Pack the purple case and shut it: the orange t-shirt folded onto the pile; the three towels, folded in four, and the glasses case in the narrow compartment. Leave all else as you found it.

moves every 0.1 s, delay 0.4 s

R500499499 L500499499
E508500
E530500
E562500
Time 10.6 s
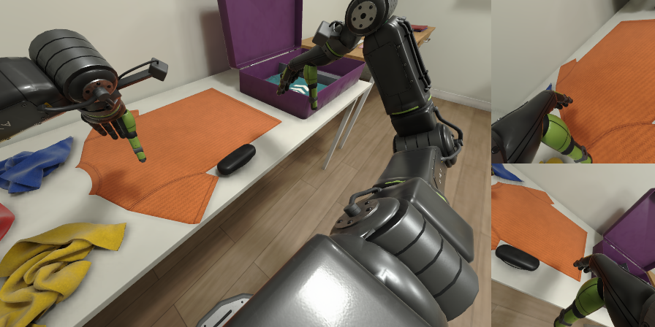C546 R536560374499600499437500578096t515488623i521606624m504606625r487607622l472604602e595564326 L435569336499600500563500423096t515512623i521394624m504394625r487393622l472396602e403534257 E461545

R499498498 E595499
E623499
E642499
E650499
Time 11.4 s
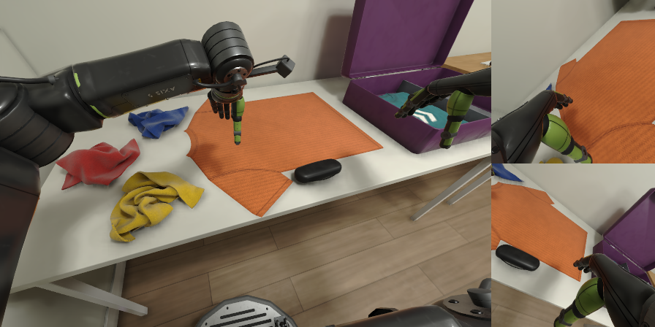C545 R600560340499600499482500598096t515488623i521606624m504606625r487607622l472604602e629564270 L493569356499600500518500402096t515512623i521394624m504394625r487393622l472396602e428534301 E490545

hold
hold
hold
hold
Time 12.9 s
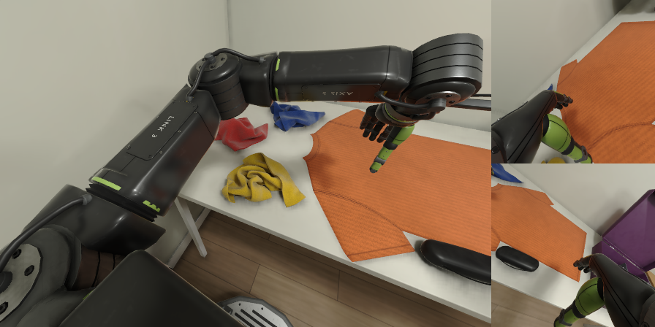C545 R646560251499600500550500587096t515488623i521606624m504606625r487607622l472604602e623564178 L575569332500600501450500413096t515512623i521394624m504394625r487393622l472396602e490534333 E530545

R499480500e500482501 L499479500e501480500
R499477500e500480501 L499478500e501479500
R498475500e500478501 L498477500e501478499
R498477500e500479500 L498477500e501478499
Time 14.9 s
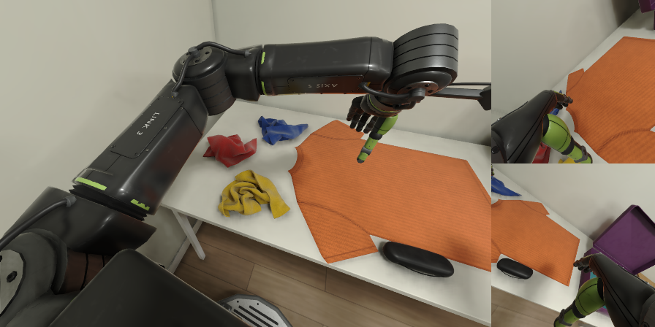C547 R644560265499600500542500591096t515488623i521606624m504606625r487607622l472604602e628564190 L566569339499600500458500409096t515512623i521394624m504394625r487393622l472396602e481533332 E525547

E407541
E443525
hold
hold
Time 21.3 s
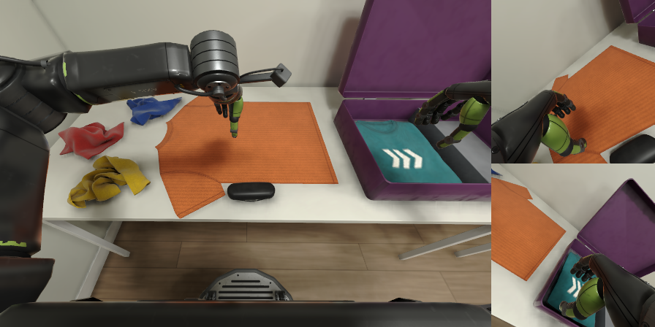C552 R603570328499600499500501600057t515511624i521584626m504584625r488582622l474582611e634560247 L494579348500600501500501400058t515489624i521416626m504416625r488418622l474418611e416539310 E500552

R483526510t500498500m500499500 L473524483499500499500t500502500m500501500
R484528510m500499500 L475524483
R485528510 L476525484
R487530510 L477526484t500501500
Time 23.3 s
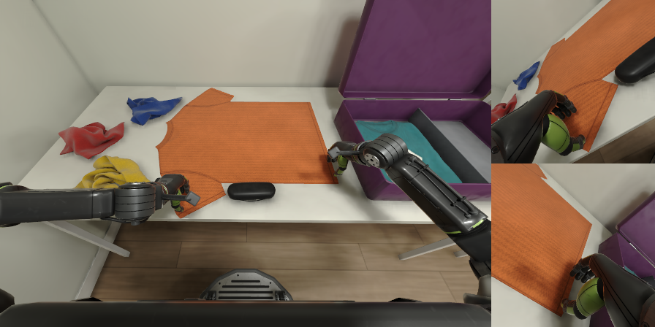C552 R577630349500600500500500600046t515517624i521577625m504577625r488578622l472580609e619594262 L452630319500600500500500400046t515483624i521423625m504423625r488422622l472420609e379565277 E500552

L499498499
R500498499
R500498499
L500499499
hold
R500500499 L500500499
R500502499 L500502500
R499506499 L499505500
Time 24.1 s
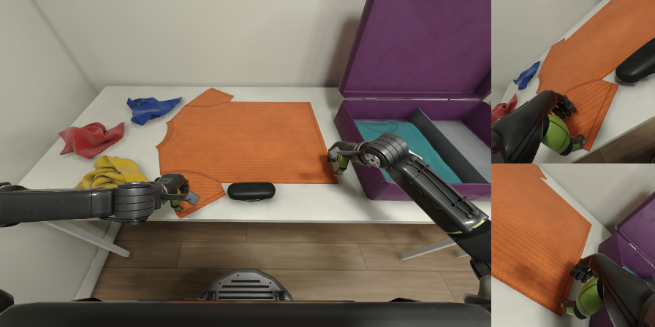C552 R578630349500600500500500600046t515517624i521577625m504577625r488578622l472580609e620593262 L452630319500600500500500400046t515483624i521423625m504423625r488422622l472420609e379565277 E500552

R499509499 L499507501
R499510499 L499508501
R499509500 L499508501
R499508500 L499507501
R499506500 L500505500
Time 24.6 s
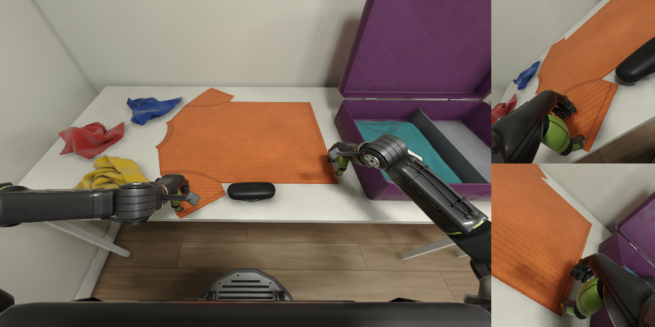C552 R578631349500600500500500600046t515517624i521577625m504577625r488578622l472580609e619594261 L452631319500600500500500400046t515483624i521423625m504423625r488422622l472420609e379565277 E500552

R499504499 L500502500
hold
hold
L500499499
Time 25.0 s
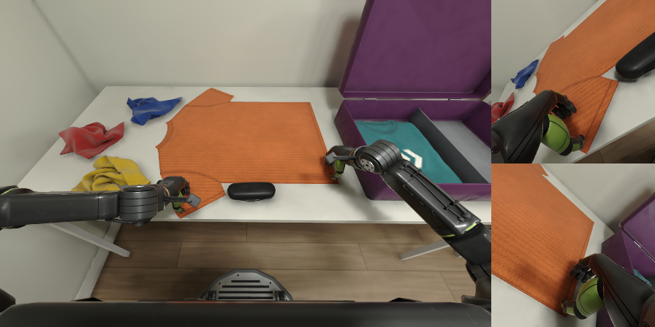C552 R577635349500600500500500600046t515517624i521577625m504577625r488578622l472580609e619595261 L452635320500600500500500400046t515483624i521423625m504423625r488422622l472420609e379567277 E500552

hold
L500500499
R500501499 L500502499
L500502499
R500501500
hold
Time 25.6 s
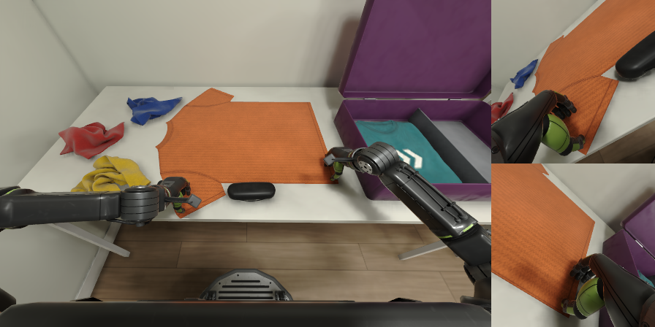C552 R577637349499600500500500600046t515517624i521577625m504577625r488578622l472580609e618596261 L452635320500600500500500400046t515483624i521423625m504423625r488422622l472420609e379567278 E500552

hold
hold
R500500499 L500501499m500500501
R500501499 L500503499
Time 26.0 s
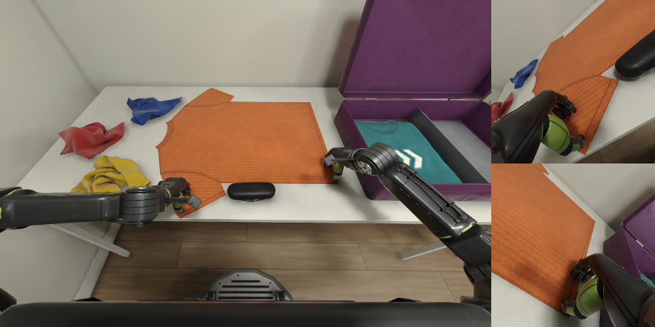C552 R577637349500600500500500600046t515517624i521577625m504577625r488578622l472580609e618596261 L452636320500600500500500400046t515483624i521423625m504423625r488422622l472420609e380567278 E500552

R500501499
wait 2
Lm500499500
Rt500505500i500495500m500495500r500495500l500495500 Lt500496500i500505500m500505500r500505500l500505500
R500501499
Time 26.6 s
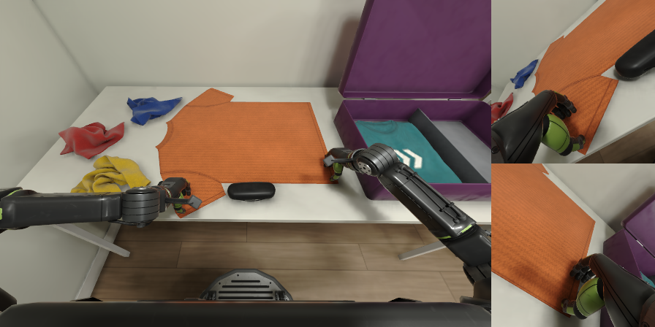C552 R577638349500600500500500600046t515517624i521577625m504577625r488578622l472580609e618596261 L452636320500600501500501400045t515483624i521423625m504423625r488422622l472420609e380568278 E500552

R500502499i500495500m500495500r500495500l500495500 L499503499t500496500i500505500r500505500l500505500
R500503499t500504500i500495500m500495500r500495500l500495500 Lt500496500i500505500m500505500r500505500l500505500
Ri500495500m500495500r500495500l500495500 Li500505500r500505500l500505500
Rt500504500i500494500m500495500r500495500l500495500 Lt500496500i500505500m500505500r500505500l500505500
Rt500504500i500494500m500495500r500495500l500495500 Lt500496500i500505500m500504500r500505500l500505500
Rt500504500i500494500m500495500r500495500l500495500 Lt500496500i500505500m500504500r500505500l500505500
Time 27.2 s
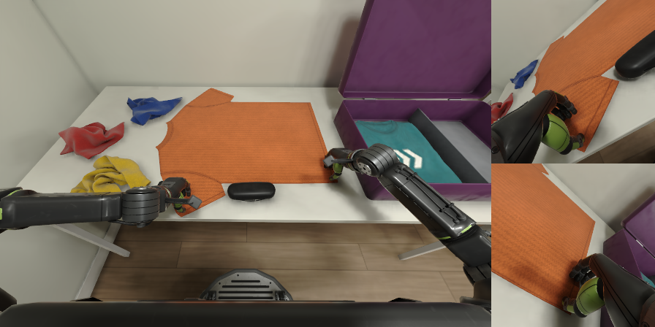C552 R577638349499600500500500600037t515521624i521573625m504573625r488573622l472574609e618597260 L452636321500600501500501400038t515480624i521427625m504427625r488427622l472426609e380568278 E500552

Rt500504500i500494500m500495500r500495500l500495500 Lt500496500i500506500m500504500r500505500l500505500
Rt500505500i500494500m500495500r500494500l500495500 Lt500495500i500506500m500504500r500505500l500505500
Rt500505500i500494500m500495500r500495500l500495500 Lt500495500i500506500m500505500r500505500l500505500
R500503499t500505500i500493500m500495500r500494500l500495500 Lt500495500i500507500m500505500r500505500l500505500
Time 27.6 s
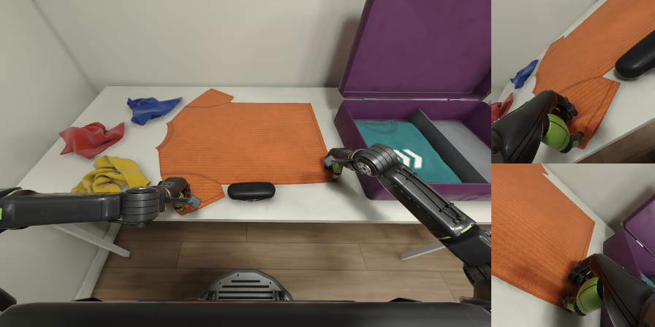C552 R577638349499600501500499600028t515524624i521567626m504567625r488566622l472568609e618597261 L452636321500600501500501400030t515477624i521432626m504432625r488434622l472432609e380568278 E500552

Rt500505500i500493499m500495500r500494500l500495500 L500504498t500495500i500507499m500505500r500505500l501506500
Rt500505500i500493499m500495500r500494500l501494500 Lt500495500i500507499m500505500r500505500l501506500
Rt500506500i500493500m500495500r500494500l501494500 Lt500495500i500507499m500505500r500506500l500506500
Rt500506500m500495500r500494500l500494500 Lt500494500i500505500m500505500r500506500l500505500
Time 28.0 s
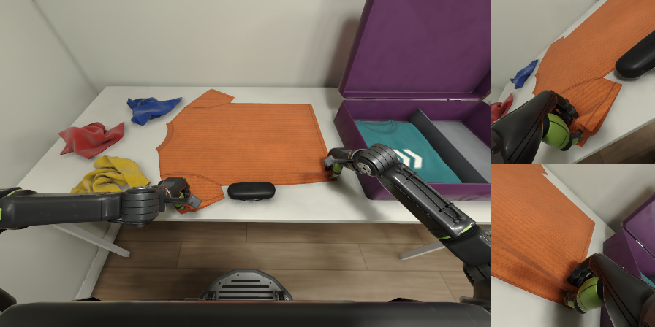C552 R577638349499600501500499600017t515529624i521561626m504561625r488559622l472561609e618597261 L452636321501600501500501400020t515472624i521437626m504437625r488440622l472439609e380568278 E500552

Rt500507500i500493499m500495500r500494500l500495500 Lt500494500i500505500m500505500r500506500l500505500
Rt500507500i500493498m500494500l500496500 Lt500493500i500505500m500505500r500505500l500504500
Rt500503499m500494499 Lt500493499i500506499m500505500
Rt500507498i499496499m500498499 Lt500492499i500506498m500505500
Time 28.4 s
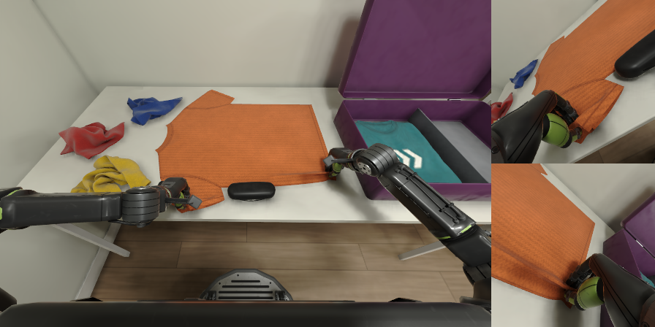C552 R577638350499600501500499600006t515533625i521554627m504555626r488552622l473554609e618597261 L452636320501600500500500400009t515468625i521445625m504443625r488447622l472446609e380568278 E500552

Rt501522493i498489496m500495497 Lt500497499m500505500
Rt504535485i498482492m501491495 Lt501488497i499506498m500502499
Rt506544476i497477488m501488493 Lt503473489i498513494m501505496
Ri498476488 Lt505460480i497520490m501509494
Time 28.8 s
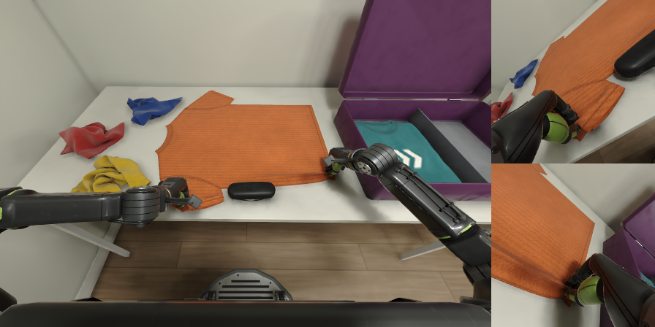C552 R577638350499600500500500600001t515535626i522551626m504551626r488547622l472549609e618597261 L452636320501600500500500400000t515464625i521449626m504449626r487453622l472451609e380568278 E500552

Rt506543477 Lt506458477i498523489m501510494
R500503500m503489494
R500501500m503490495 L498501501
R500499501 L498498501m500511494
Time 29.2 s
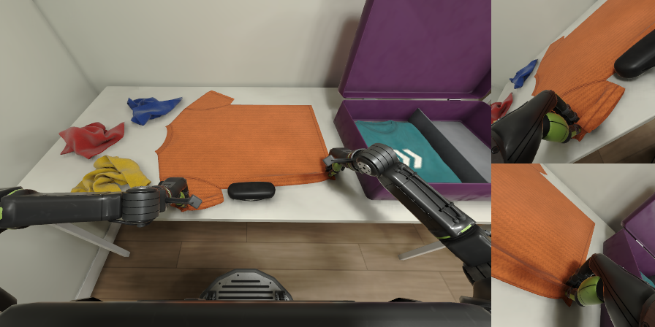C552 R577638349499600500500500600000t515537625i521551626m502551626r488547622l472549609e618597261 L452636320501600500500500400000t514463625i520450626m504450625r488453622l472451609e380568278 E500552

R500495501 L499494502
R500491501t505542477 L500489502
R500488501 L500485502t507460478i497523488
R500487501 L500484501
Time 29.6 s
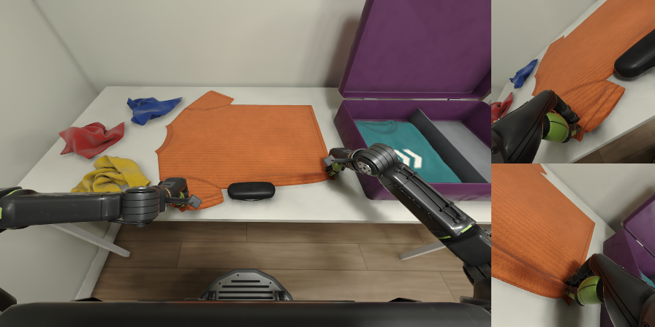C552 R577638349499600500500500600000t515538625i522551626m502549625r488547622l472549609e618596261 L452636320500600500500500400000t514462625i521450625m505450625r488453622l472451609e380567278 E500552

R500486502 L499483501
R500486502i496474487 L499483501
R500488501 L500484502
R500489501 L500486501e500490502
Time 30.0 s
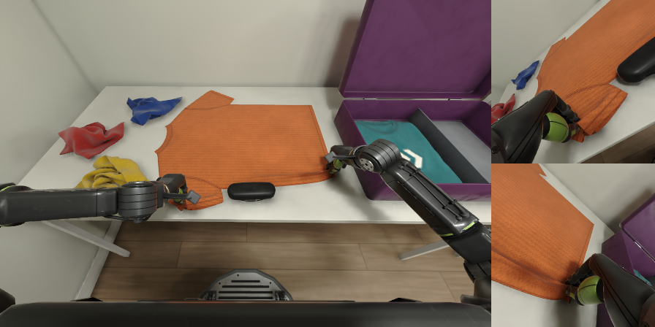C552 R577634350500600500500500600000t515539625i522552626m502548625r488547622l472549609e618596261 L452632321500600500500500400000t514460624i521450626m503450625r488453622l472451609e379566277 E500552

R500491500m503490495 L500489500
R500492500 L500492500
L500495500
hold
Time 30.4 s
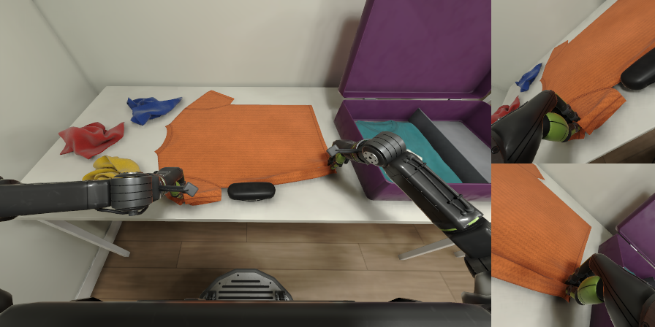C552 R577629351500600500500500600000t515540625i522552626m502548625r488547622l472549609e619594263 L452625322500600500500500400000t514460624i522450626m503450625r488453622l472451609e379563277 E500552

hold
hold
hold
hold
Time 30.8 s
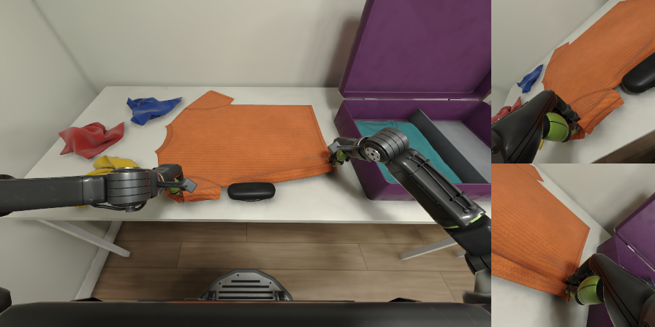C552 R577627351500600500500500600000t515540625i523552626m502548625r488547622l472549609e619594264 L452623322500600500500500400000t514460624i522450626m503450625r488453622l472451609e378560278 E500552

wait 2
R500498501 L500493502
R500496502 L500487506
R500495504 L500481512
R500495505 L500477516
R500495506 L500476518
R499494506 L500476521
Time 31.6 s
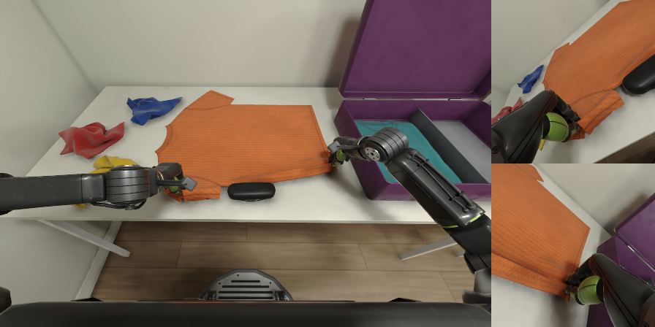C552 R577627351500600500500500600000t515540625i523552626m502548625r488547622l472549609e618594264 L452621323500600500500500400000t514460624i522450626m503450625r488453622l472451609e378560278 E500552

R499494507 L500478524
R500494508 L500480526
R500495508 L500481528501500500500
R500496508 L500483529
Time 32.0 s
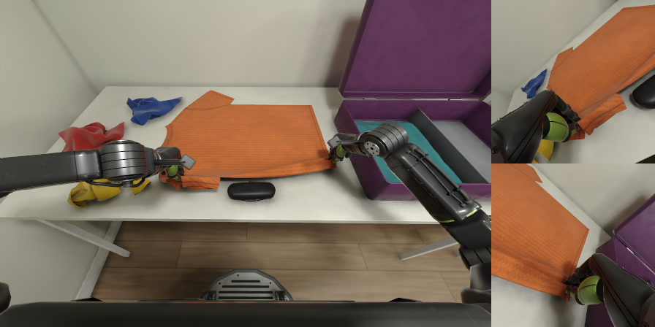C552 R577625354500600500500500600000t515540625i523552626m502548625r488547622l472549609e617594267 L452613329500600500500500400000t514460624i522450626m503450625r488453622l472451609e379556280 E500552

R500497509 L500487530
R500497509 L500490531
R500497509 L499492532
R500498508 L499494532
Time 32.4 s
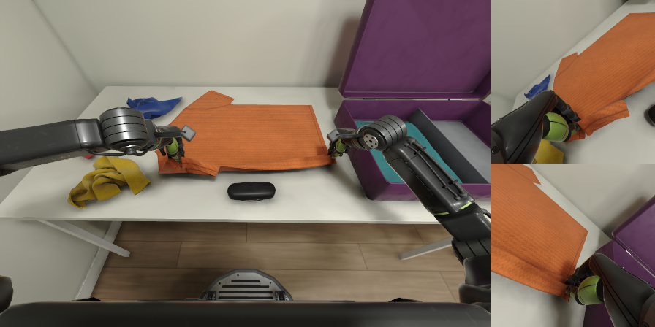C552 R577623358500600500500500600000t515540625i523552626m502548625r488547622l472549609e616593270 L452604342500600500500500400000t514460624i522450626m503450625r488453622l472451609e382552284 E500552

R500497508 L500495532e513495514
R500498509 L500497532
R500499509 L500498532
R499499510 L500501532
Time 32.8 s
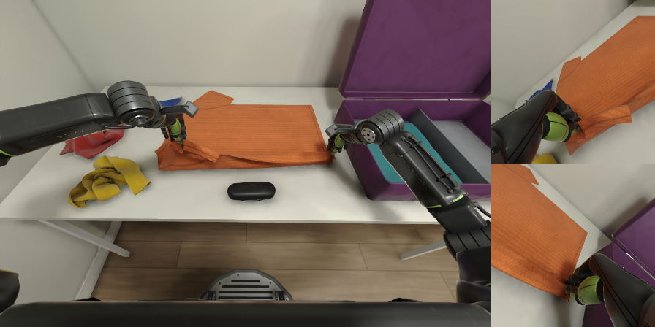C552 R577623362500600500500500600000t515540625i523552626m502548625r488547622l472549609e614594273 L452600356500600500500500400000t514460624i522450626m503450625r488453622l472451609e386551289 E500552

R499500510 L500504532
R500501511 L499507531
R500502511 L499509530
R500503511 L500510530
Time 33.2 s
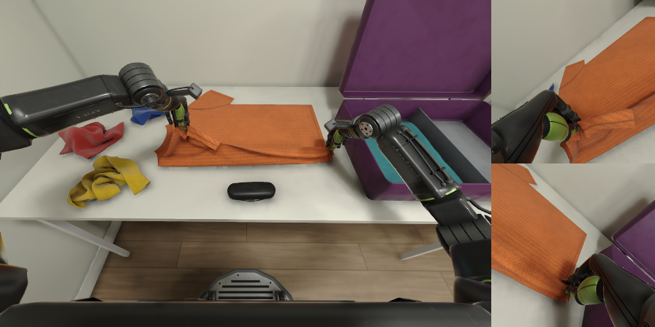C552 R577622366500600500500500600000t515540625i523552626m502548625r488547622l472549609e612593276 L452599370500600500500500400000t514460624i522450626m503450625r488453622l472451609e392549295 E500552

R500503510 L500512529
R499504509 L500515528
R500505509 L500518527
R500506509 L500520525
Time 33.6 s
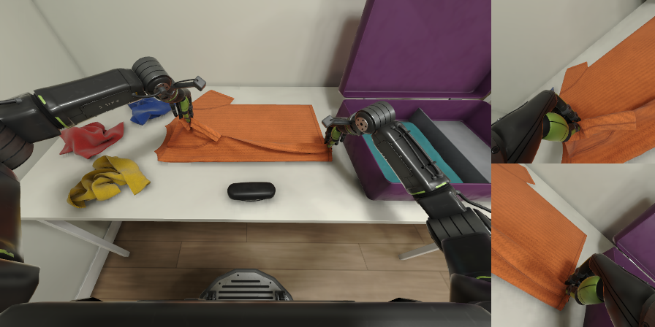C552 R577623370500600500500500600000t515540625i523552626m502548625r488547622l472549609e609594280 L452602382500600499500499400000t514460624i522450626m503450625r488453622l472451609e399551301 E500552

R500507508 L499522522
R499507507 L499524519
R499508506 L500526517
R499508504 L500527515
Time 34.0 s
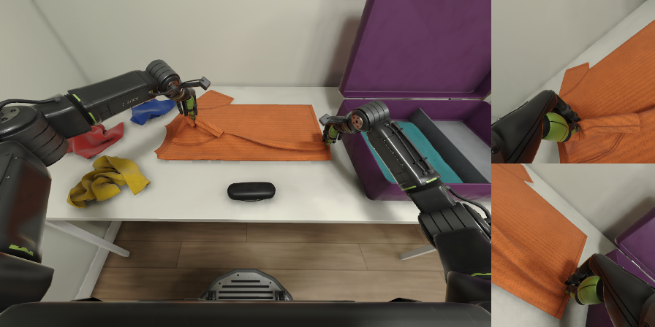C552 R577626375500600500500500600000t515540625i523552626m502548625r488547622l472549609e606594282 L452610396500600499500499400000t514460624i522450626m503450625r488453622l472451609e408555307 E500552

R500508503 L500527511
R500507502 L499524507
R500505501 L499519504
R499503500 L500514502
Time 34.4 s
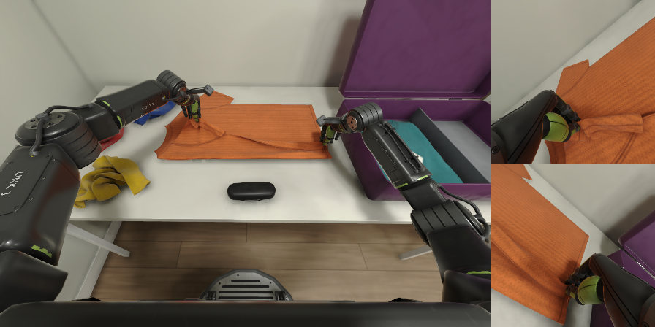C552 R577630379500600500500500600000t515540625i523552626m502548625r488547622l472549609e604595284 L452621405500600499500499400000t514460624i522450626m503450625r488453622l472451609e418561311 E500552

L500506500
L500502498501500501500
hold
hold
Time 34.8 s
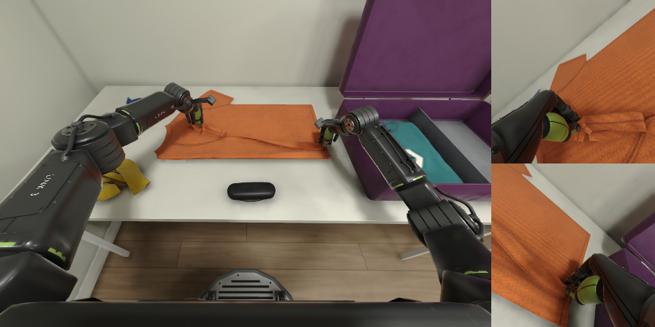C552 R577633380500600500500500600000t515540625i523552626m502548625r488547622l472549609e603596284 L452631408501600500500500400000t514460624i522450626m503450625r488453622l472451609e426567313 E500552

L499498499
hold
hold
hold
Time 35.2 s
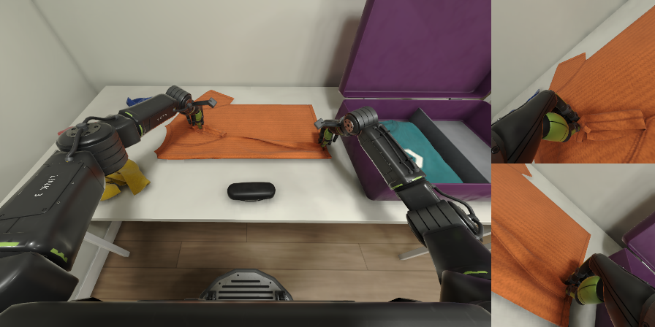C552 R577633380500600500500500600000t515540625i523552626m502548625r488547622l472549609e602596285 L452632408500600500500500400000t514460624i522450626m503450625r488453622l472451609e428568313 E500552

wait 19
R500499500t504533483i496480491m503495496r499504500l499503500 L500499499t505468483i497518491m502506496r500496500l499497500
R500499501t501510495i498498498m501507500r498516503l498512501 L500499500t503491495i499500498m501493499r499487501l498487501
R499499502t500487499i500516499m500516500r500521500l499519501 L500500500t501513500i499483500m500481501r499475502l499480501
R499500502t499480500i499518499m500519500r501520499l501519500 L499500500t501521501i500479500m501484500r500483500l501480500
R499500502t500476501i498519498m501517500 L499499500t501524501i499479499m501484500l502488499
R500499502t500488500i499509499m501511500r500506499l501507499 L500499501t500511500i499491499m501492500r501495498l502493499
R500499502t500497500i499502500m500504500l501504499 Li499499500m500496501
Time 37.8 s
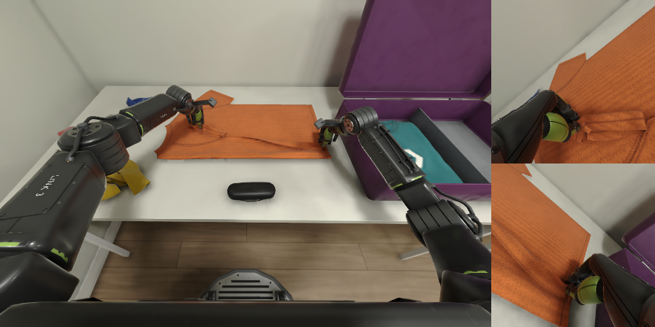C552 R577633380500600500500500600000t516541624i523554627m504551625r486552623l471553610e602596285 L452632409500600500500500400000t514459624i522448626m503448625r487448622l471447610e428568313 E500552

Rr500501500 L500499499t500499500
R499499501
L499499499
Lt500499500
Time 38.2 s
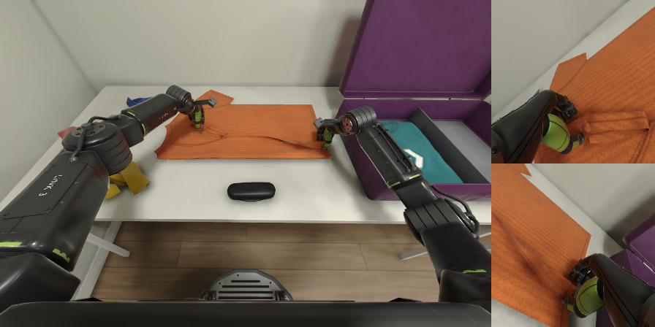C552 R577634382500600500500500600037t515520624i521574625m504572625r487572622l472572610e601596286 L452632410500600500500500400038t515480624i521426625m504428625r487431622l472427610e430568313 E500552

hold
hold
hold
hold
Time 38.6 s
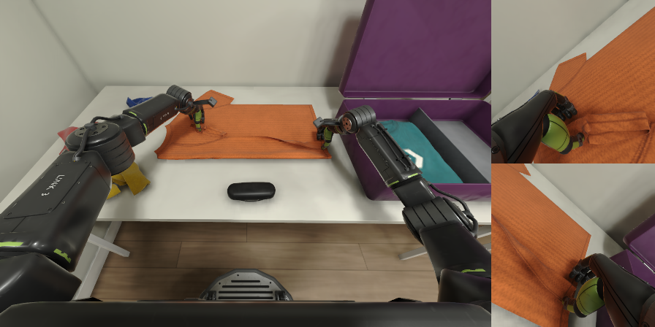C552 R577634382500600500500500600037t515521624i521573625m504572625r487573622l473575609e601596286 L452633410500600500500500400037t515479624i521428625m504427626r488427621l473425609e431569314 E500552

L499498497
hold
L499498497
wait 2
R499498503 L500498501
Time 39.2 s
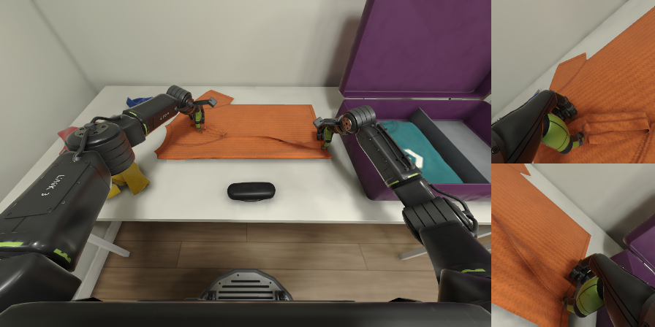C552 R577634382500600500500500600037t515521624i521573625m504572625r487573622l473575609e601596286 L452633410500600500500500400036t515479624i521428625m504427626r488427621l473425609e431569313 E500552

R499498508 L500498503
R499498514 L500498506
R500498516 L500498506
R500497516 L500498504
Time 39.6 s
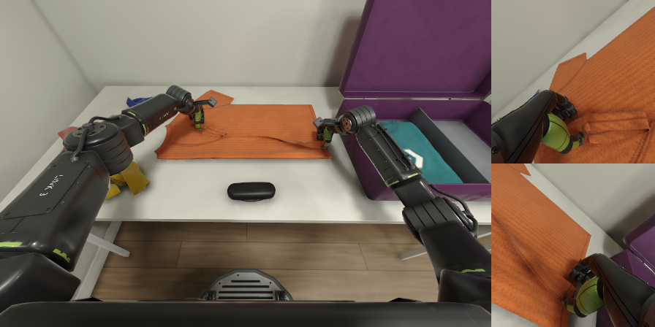C552 R577634382500600500500500600037t515521624i521573625m504572625r487573622l473575609e601596286 L451633410500600500500500400036t515479624i521428625m504427626r488427621l473425609e430568313 E500552

R500496514 L499497502e533499503
R499494511 L499494501e527496502
R499491508 L500493498e510496501
R499488505 L499486499e490494501
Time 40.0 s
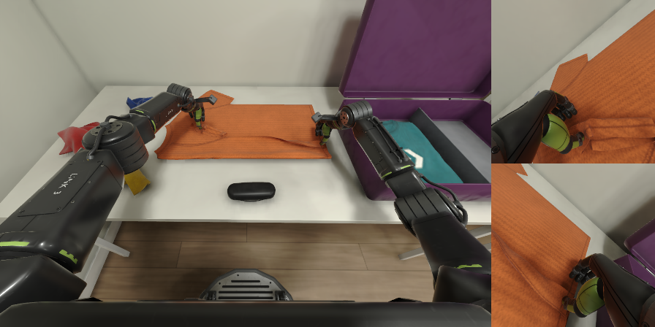C552 R577634389500600500500500600036t515521624i521573625m504572625r487573622l473575609e597594291 L452632413500600500500500400036t515479624i521428625m504427626r488427621l473425609e438569314 E500552

R499482504 L500483497
R499480503 L498482497
R499479502 L499482497
R500483501 L500484497
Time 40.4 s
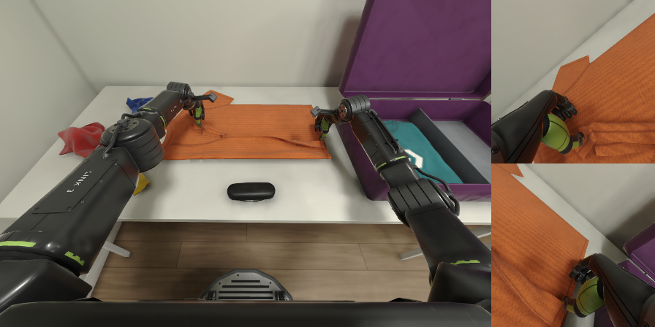C552 R577632394500600500500500600036t515521624i521573625m504572625r487573622l473575609e593591295 L451630414500600500500500400036t515479624i521428625m504427626r488427621l473425609e446568315 E500552

R500487500 L500487497
R500493499 L499493497
hold
hold
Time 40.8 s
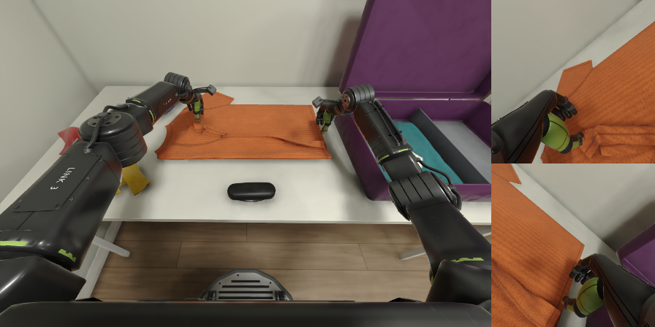C552 R577624395500600500500500600036t515521624i521573625m504572625r487573622l473575609e593588297 L452623414500600500500500400036t515479624i521428625m504427626r488427621l473425609e439564315 E500552

hold
R498499494t500506500i500494500m500495500r500494500l500494500
R497499489t500512500i500488500m500489500r500488500l500488500
R496501484t500511500i500488500m500489500r500488500l500488500
R496502481t500502500i500499500m500499500r500495500l500495500
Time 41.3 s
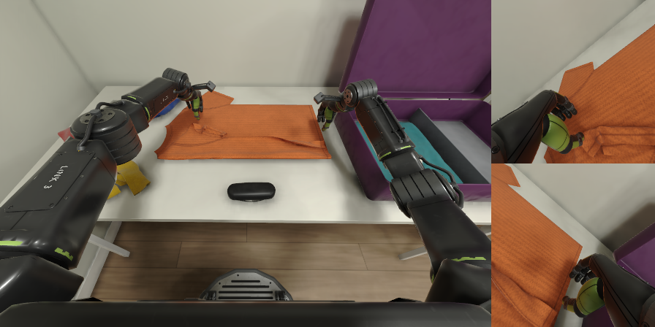C552 R577622396500600500500500600036t515521624i521573625m504572625r487573622l473575609e593587298 L451621414500600500500500400036t515479624i521428625m504427626r488427621l473425609e437562315 E500552

R496504480t501509497i500495498m500498499r500496500l500497500
R496505480t500503500i500497500m500496500
R496507479t500502501m500496501
R496508479t499500502m500497501
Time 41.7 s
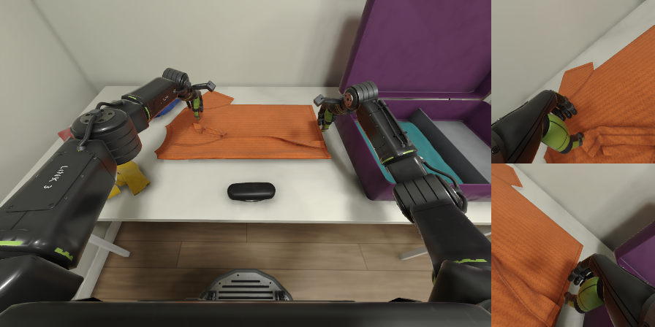C552 R576622393500600500500500600021t515529624i521564626m504565625r487564622l473566609e596589295 L452621414500600500500500400036t515479624i521428625m504427626r488427621l473425609e437562315 E500552

R497511480t501510497i500494498m501497499
R497514482t500501500i500499500m500499500e508506487
R498515488
R499514495i500503501
